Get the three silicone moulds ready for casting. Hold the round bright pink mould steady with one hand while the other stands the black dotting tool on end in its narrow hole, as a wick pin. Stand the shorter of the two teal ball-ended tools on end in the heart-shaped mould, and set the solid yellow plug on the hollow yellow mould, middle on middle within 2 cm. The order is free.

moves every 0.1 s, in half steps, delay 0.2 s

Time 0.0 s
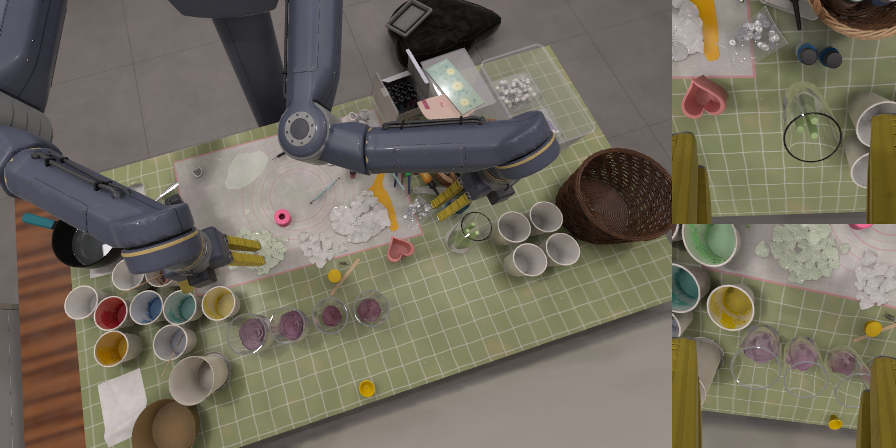C573 R442664277500600500594500535110e369615323 L566680315500600500594500535110e485643335

hold
E510497
E536488
E569477
E599467
E612463
E604465
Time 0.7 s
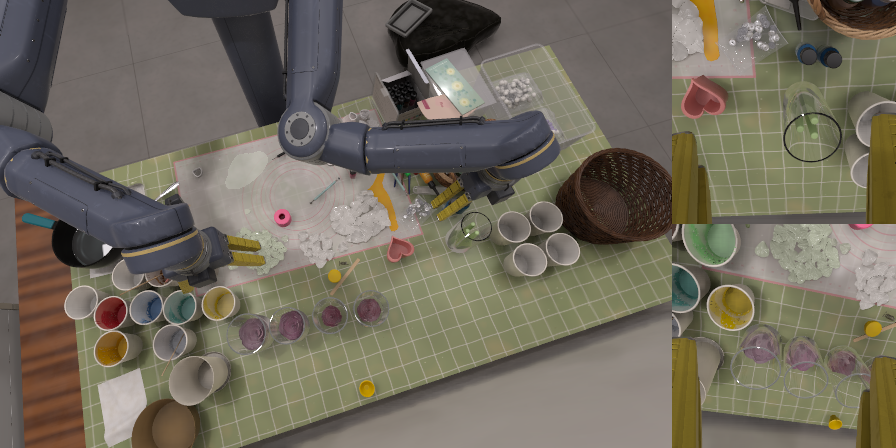C573 R442665277500600500594500535110e369615323 L566680315500600500594500535110e485643335

E576475
hold
hold
hold
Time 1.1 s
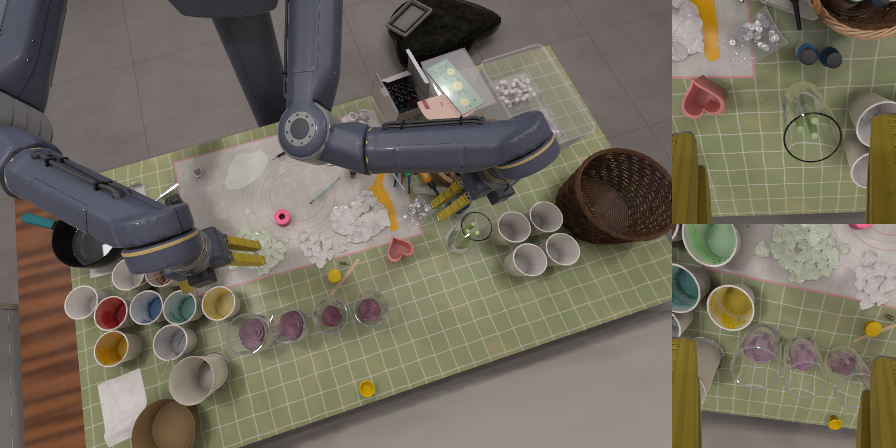C573 R442665277500600500594500535110e369615323 L566680315500600500594500535110e485643335

hold
hold
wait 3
L504496498499502497500
L506490495
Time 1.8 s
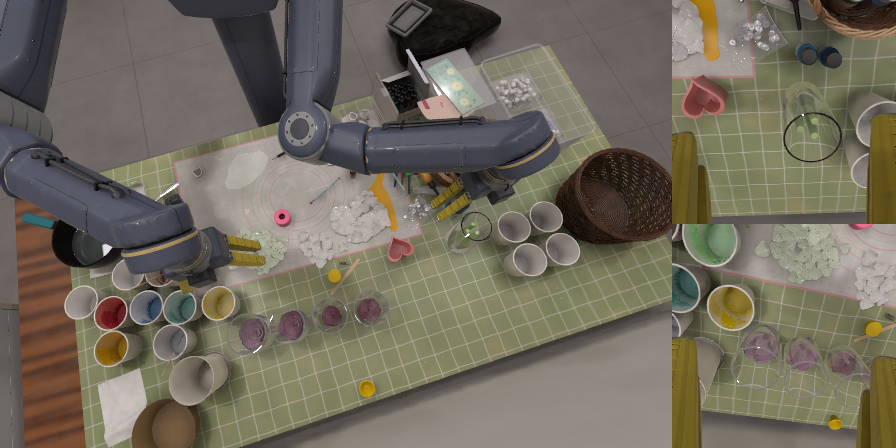C573 R442664277500600500594500535110e369615323 L566680315500600500594500535110e485643335

L511482491497504493500
L516476487497506491500
L521468483497510486500
L523460480497512483500
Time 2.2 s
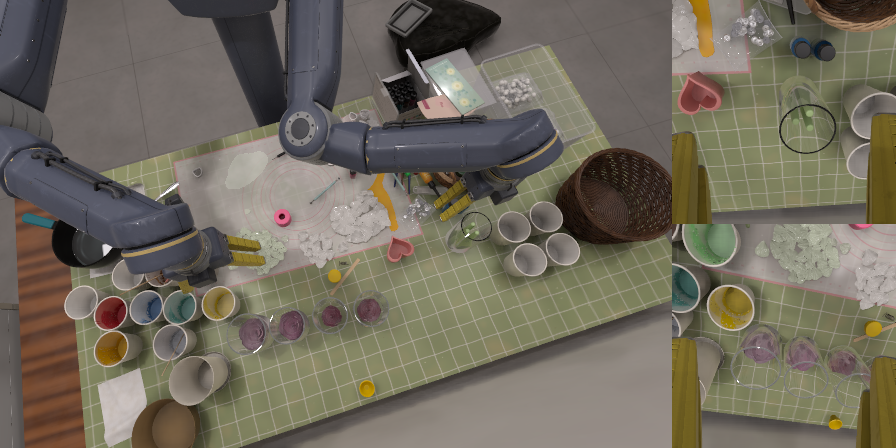C573 R442664277500600500594500535110e369615323 L568677314503600499594497533110e486643335

L526452476496514481500
L527444470496514478500
L530438467495516475500e514504500
L529430464495518472500e516506501
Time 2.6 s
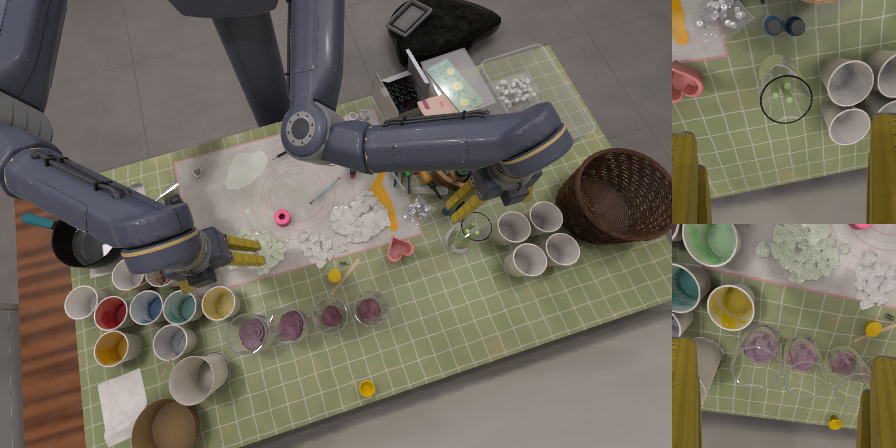C573 R442664277500600500594500535110e369615323 L572669309515599496596486524110e487643335

L528422463496520471500e516506501
L522414457495522468500e514502500
L518408452498526464500e514504500
L512402450497526462500e514504500
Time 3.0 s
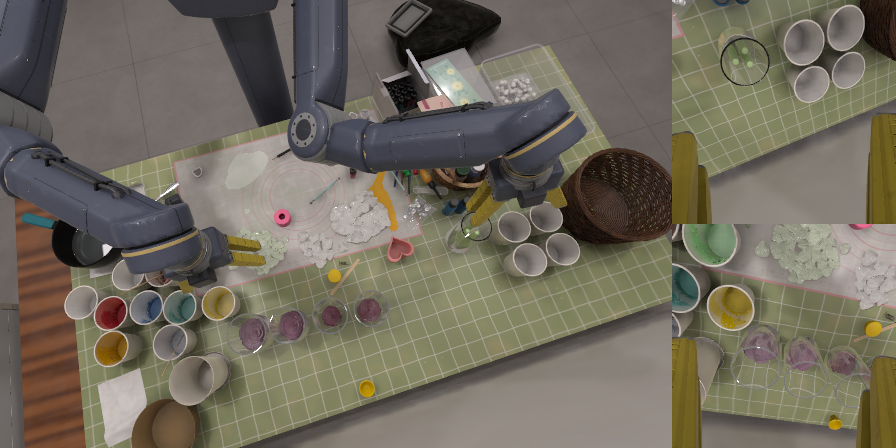C573 R442664277500600500594500535110e369615323 L578653302533594490594468513110e490643335

L506398448498528460500e516506501
L497394444499528458500e516506501
L487392441502530455500e518506502
L475390437501532452500e515508503
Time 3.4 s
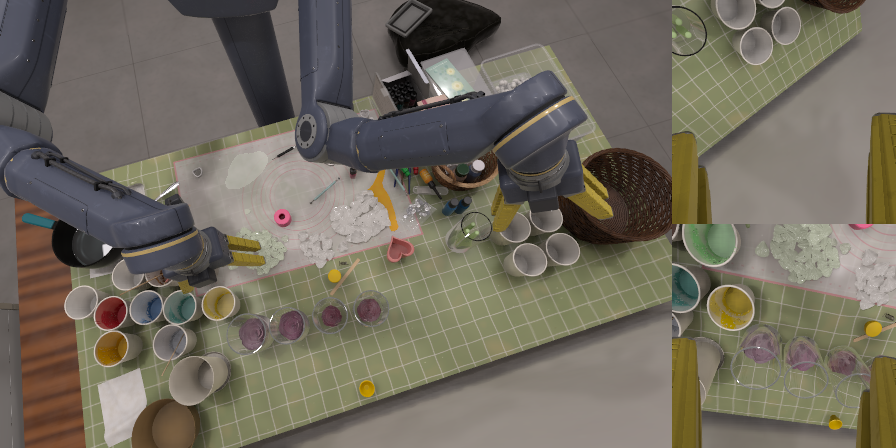C573 R442664277500600500594500535110e369615323 L580633291554582481583444496110e493643334

L463390436502532451500e517508504
L455392435502532451500e521508505
L443394435505532450500e525506502
L436398437503530449500e531506504
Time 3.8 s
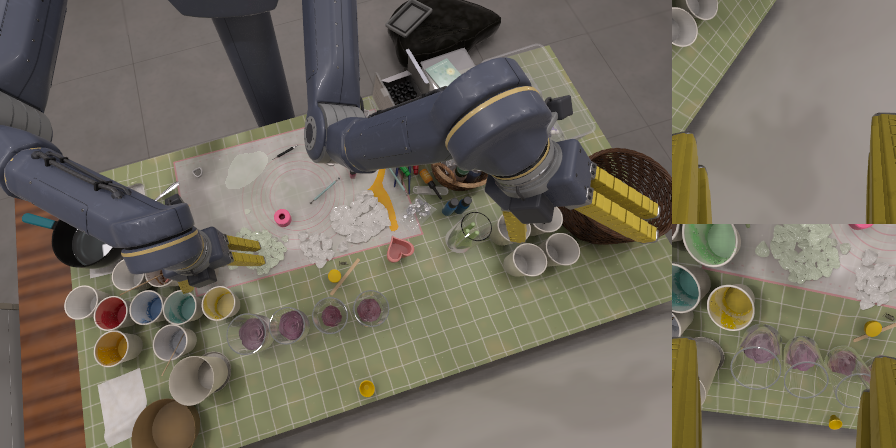C573 R442664277500600500594500535110e369615323 L575611279573562469558421479110e496643335

L432402439502528451500e537504503
L433408445500526450500e545502504
L434412451499524451500e554498506
L434422455498524453500e563496507
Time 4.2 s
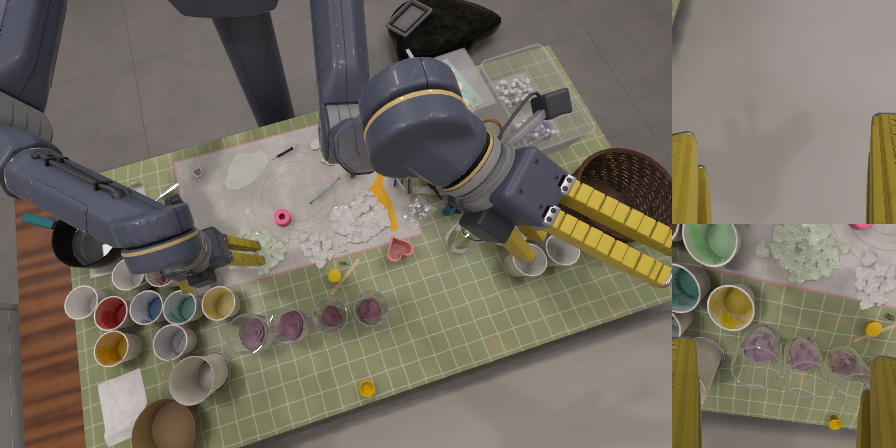C573 R442664277500600500594500535110e369615323 L561590266582536456522408468110e502643335

L437434457499522456500e569490508
L438446460499522458500e574488509
L439458461501522460500e577484511
L438472463504522462500e576480513
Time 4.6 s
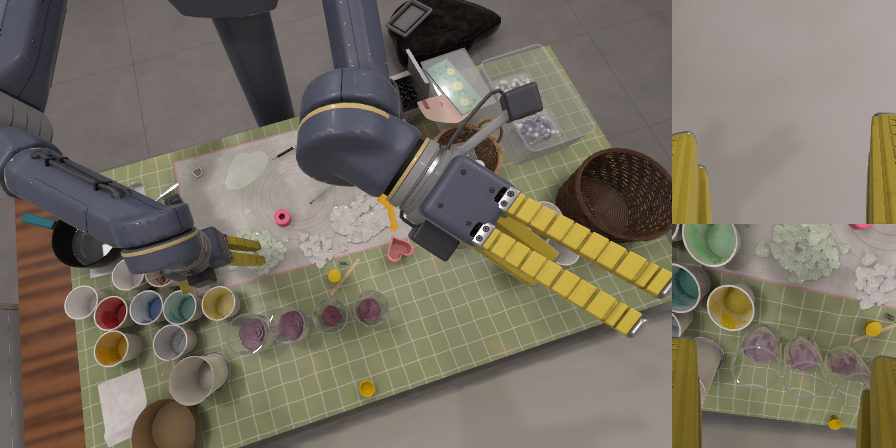C573 R442664277500600500594500535110e369615323 L548575257582509444487407467110e513642336

L440488464508522464500e575478515
L444502465508522467500e571476517
L452514467510520471500e570472518
L461528469514518473500e567472519
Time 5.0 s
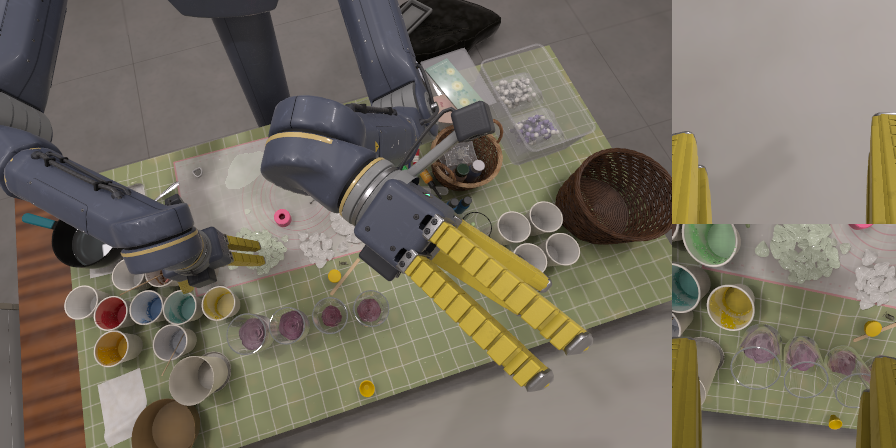C573 R442665277500600500594500535110e369615323 L535570249573490433459415467110e527637338

L470538473515518474500e566470521
L480550477517516478500e565472522
L490558479519514479500e559472523
L498564482520510482500e555474523
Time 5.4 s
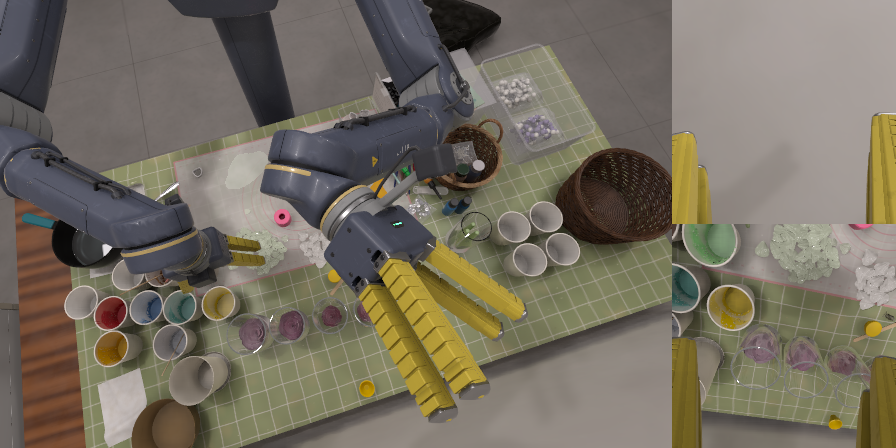C573 R442665277500600500594500535110e369615323 L528577243563484424439428466110e540632341

L508568484520508485500e554476524
L517570490522508486500e551476525
L523572494522506489500e548478525
L527572496521504490500e542480524
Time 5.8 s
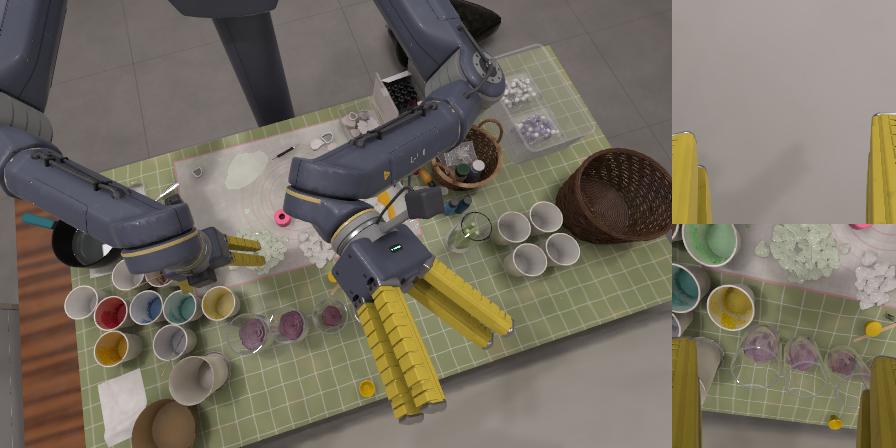C573 R442665277500600500594500535110e369615323 L528590239556487418429442461110e550627346

L530568499518502491500e536482522
L532564503517502492500e533486523
L533558505516500494500e530486520
L530552506515500496500e525486517
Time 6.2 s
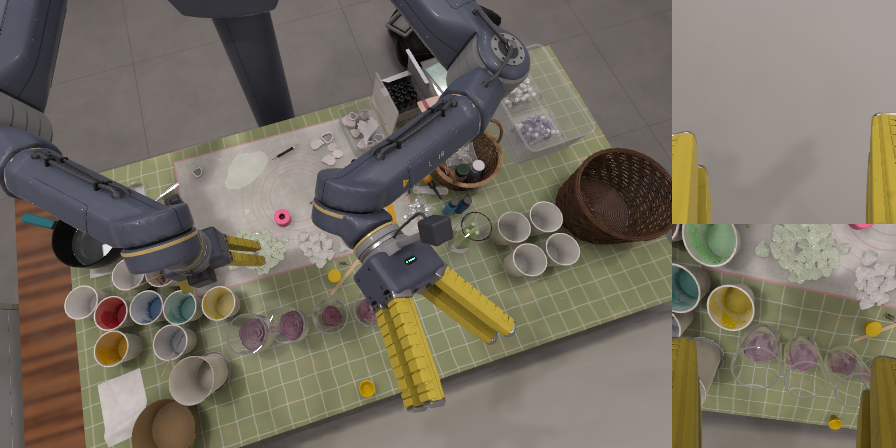C573 R442665277500600500594500535110e369615323 L533605239554494416424453455110e559623350

L527546506514500497500e521488515
L523540506511500498500e518492512
L521530505508498498500e513494509
L515522503506498499500e510496507
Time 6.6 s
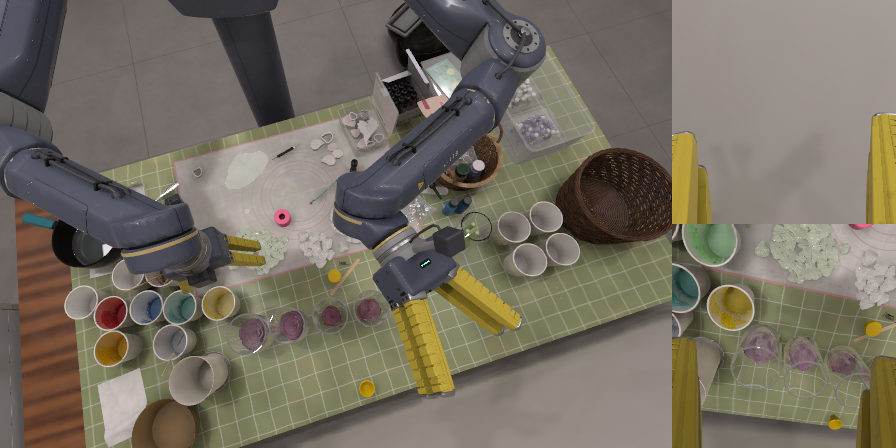C573 R442664277500600500594500535110e369615323 L540615240554500416423460451110e564620354

L509514504e507496505
L503506502503500499500
hold
hold
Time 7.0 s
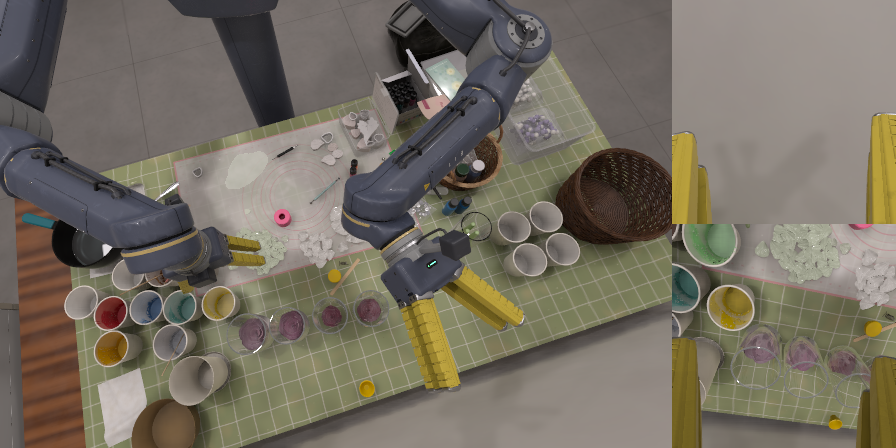C573 R442664277500600500594500535110e369615323 L542619241554502416423462449110e566620356

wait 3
L499500497502502494500
L499498494503504488500
L500498490505508482500
L496496488506510477500e504508505
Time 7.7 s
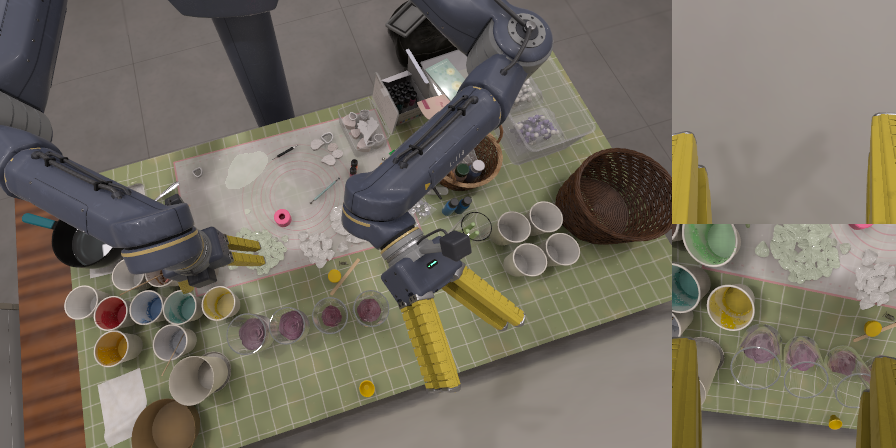C573 R442664277500600500594500535110e369615323 L542619241554503416422464449110e567619356

L494496484507512471500e504512505
L492496483509512465500e504512505
L491496482511514459500e507508507
L487498479513516453500e508510510
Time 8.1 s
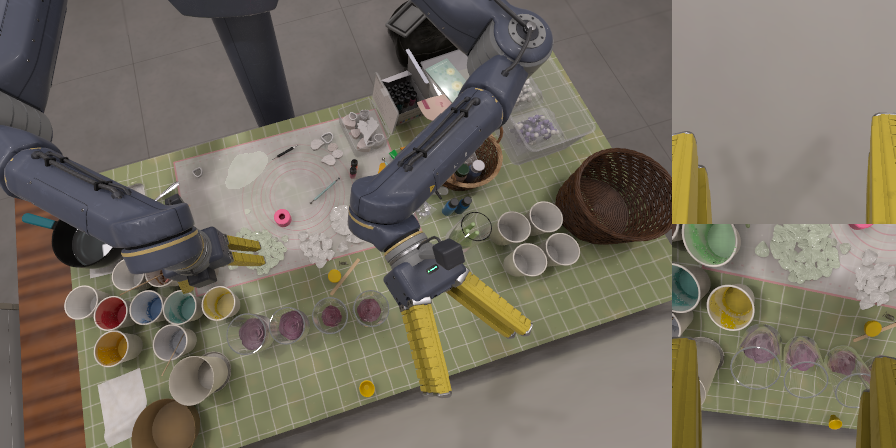C573 R442664277500600500594500535110e369615323 L541618238549498413414480453110e567620357

L485500480514518447500e508510510
L482504480513520441500e509512511
L479506481513522439500e511512512
L476512481512522433500e511514512
